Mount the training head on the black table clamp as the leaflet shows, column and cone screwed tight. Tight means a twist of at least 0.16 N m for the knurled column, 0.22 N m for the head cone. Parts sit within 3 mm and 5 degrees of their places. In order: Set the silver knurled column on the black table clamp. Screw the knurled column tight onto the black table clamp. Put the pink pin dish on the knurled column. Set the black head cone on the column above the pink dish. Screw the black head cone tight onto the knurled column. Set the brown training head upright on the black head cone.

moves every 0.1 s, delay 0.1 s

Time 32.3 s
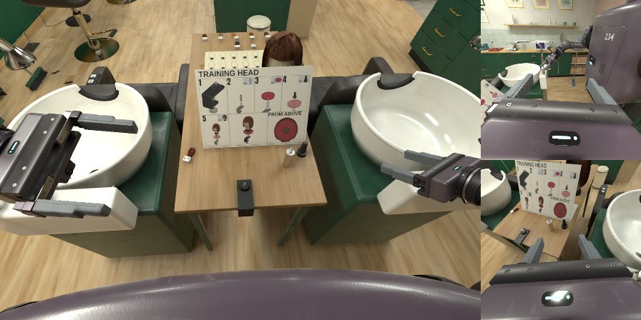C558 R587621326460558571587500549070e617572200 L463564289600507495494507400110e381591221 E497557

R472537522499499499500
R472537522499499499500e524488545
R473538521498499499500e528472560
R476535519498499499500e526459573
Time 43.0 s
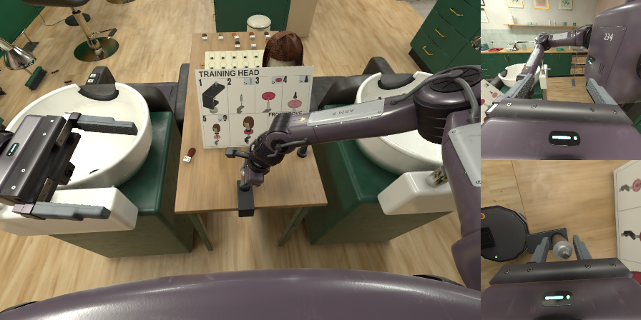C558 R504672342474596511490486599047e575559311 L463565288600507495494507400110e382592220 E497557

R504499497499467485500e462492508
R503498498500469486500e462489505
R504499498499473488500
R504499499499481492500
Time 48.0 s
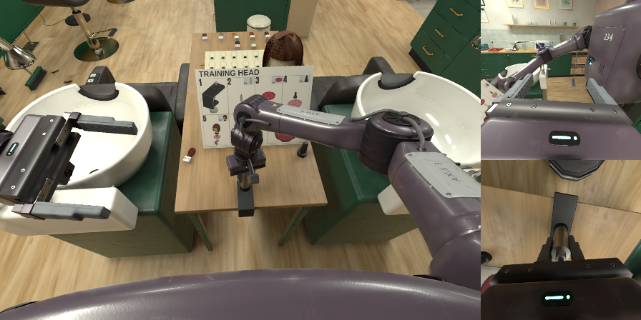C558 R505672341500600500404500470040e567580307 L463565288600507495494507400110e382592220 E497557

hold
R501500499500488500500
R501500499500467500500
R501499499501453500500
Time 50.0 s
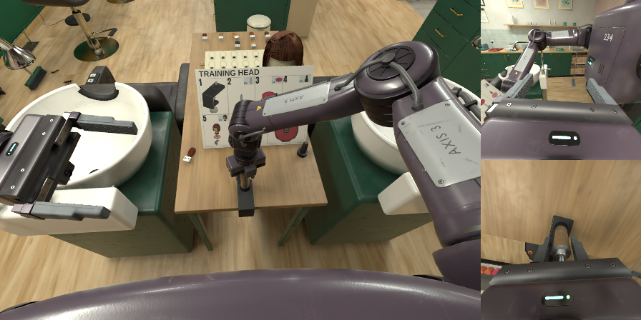C558 R505672341500600500583500555039e557555314 L463565288600507495494507400110e383592220 E497557

R502500499500448500500e499503500
R501499500500448500500e500503499
R501499500500448500500e498502500
R501499499500448500500e497499500
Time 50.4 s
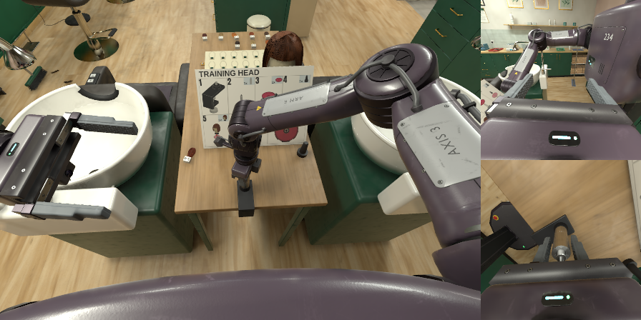C558 R505672341501600500519500598039e557556314 L463565288600507495494507400110e382592219 E497557

R501499498500448501500e498499501
R500499499500448501500e499500500
R501500499500448500500
R502500499500460500500e493496501
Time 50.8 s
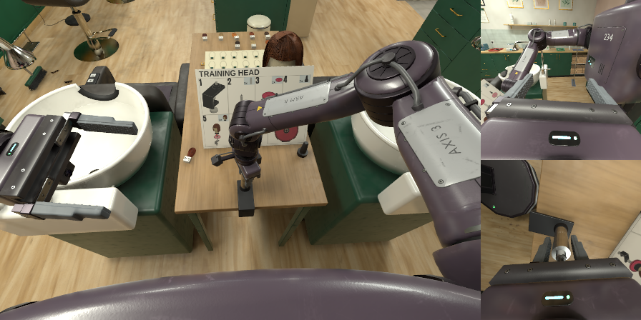C558 R505672341500600500443500582039e556553314 L463564288600507495494507400110e382592220 E497557

R501498499500481500500
hold
hold
R501500499500500500483
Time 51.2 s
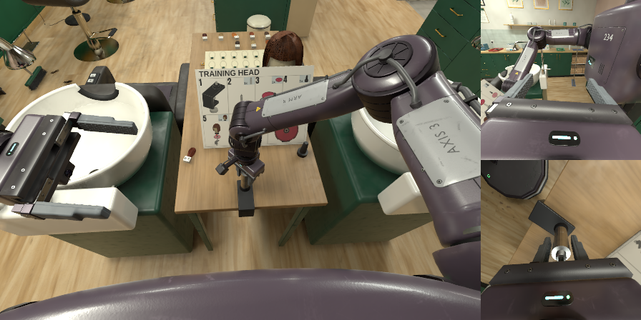C558 R505672341500600500430500571039e555553314 L463564288600507495494507400110e383592220 E497557

hold
hold
hold
hold
hold
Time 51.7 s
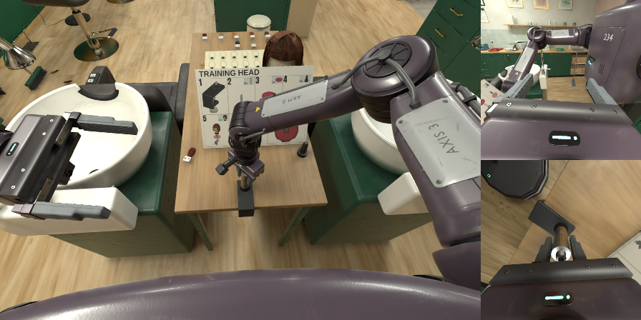C558 R505672341500600500430500571029e555553314 L463564288600507495494507400110e383592220 E497557

hold
hold
R501499499500512500504
R501499499500534500500
R501499499500548500500
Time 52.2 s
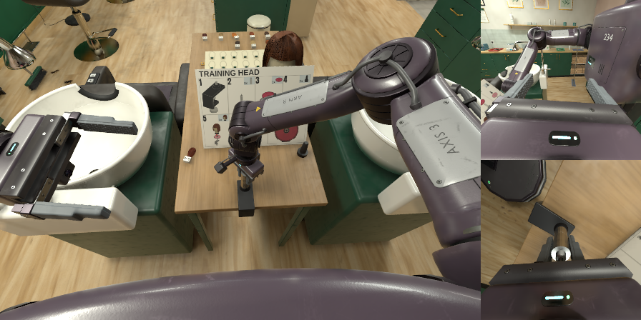C558 R505672341500600500449500586029e557555314 L463564288600507495494507400110e383592220 E497557

R501499499500551500500
R501499499500552500500
R501499498500552500500
R501499498500552500500
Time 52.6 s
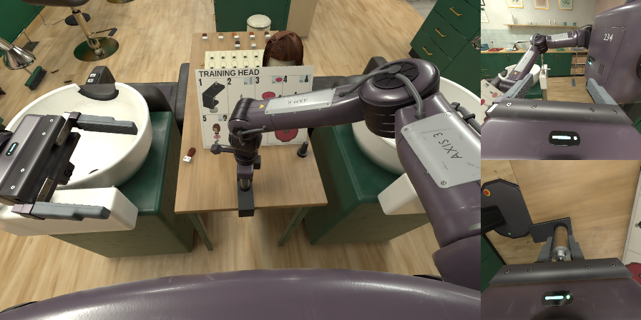C558 R505672341500600500525500597029e561562313 L463564288600507495494507400110e383592219 E497557

R501499498500552500500
R501499498500552500500
R501499498501552500500
R501499498501552500500
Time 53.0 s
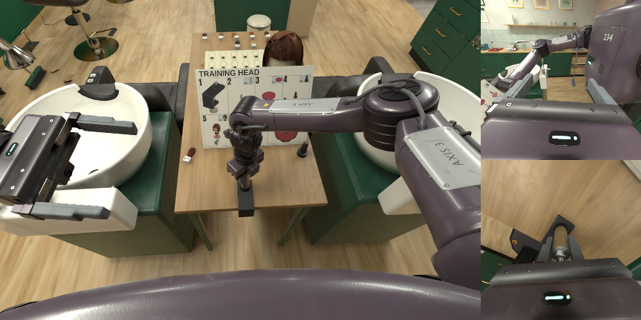C558 R505672341500600500591500540029e564569311 L463564288600507495494507400110e383592219 E497557

R501499498500552500500
R501499498500552500500
R501499498500552500500
R501499498500552500500
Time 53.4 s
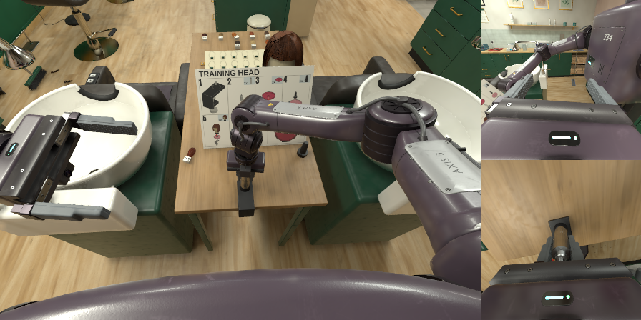C558 R505672341500600500596500472029e566576309 L463564288600507495494507400110e383592219 E497557

R500499498501552500500e501509496
R500499498501552500500
R500499498500552500500
R500499498500552500500e498505498
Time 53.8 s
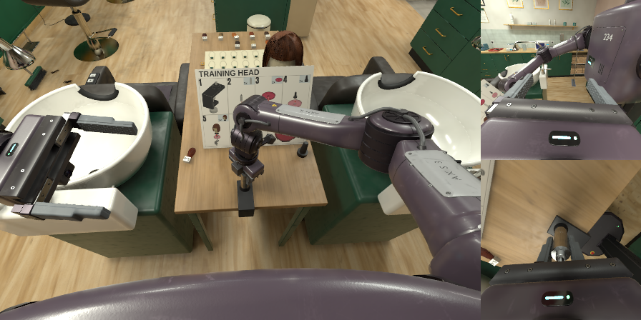C558 R506673341500600500538500407029e567580307 L463565288600507495494507400110e382592219 E497557

R500499498500552500500e497498501
R500499498500552500500e497498501
R500499498500552500500e498500500
R500499498500552500500e498501500
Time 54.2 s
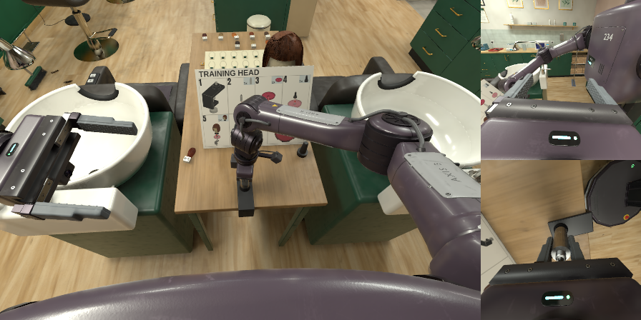C558 R506673341500600500470500405029e567580307 L463565288600507495494507400110e382592219 E497557

R500499499500552500500e498500500
R500499499500552500500e498502499
R500499499500552500500e498499500
R500499499500540500500
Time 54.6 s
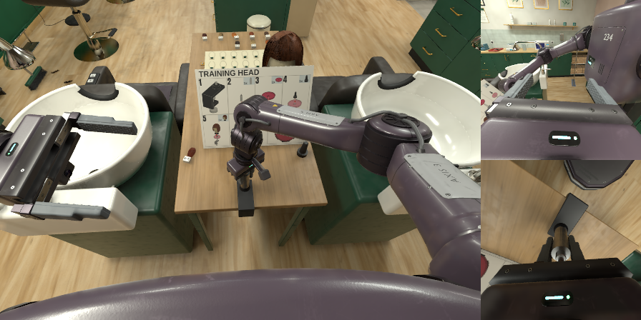C558 R505673341500600500408500461029e566581307 L463565288600507495494507400110e382592220 E497557

R500499499500519500500
Re498498501
hold
hold
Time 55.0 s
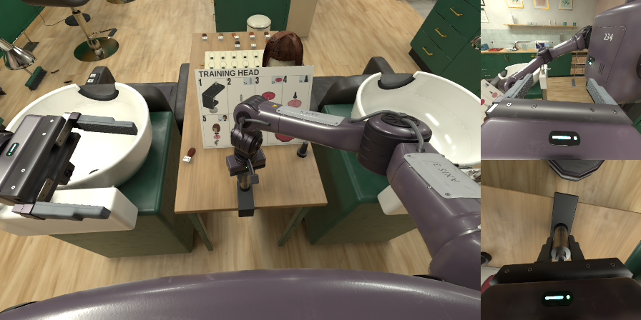C558 R505673341500600500404500470029e566580307 L463565288600507495494507400110e382592220 E497557

hold
R501499499500500500511
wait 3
R501499499
hold
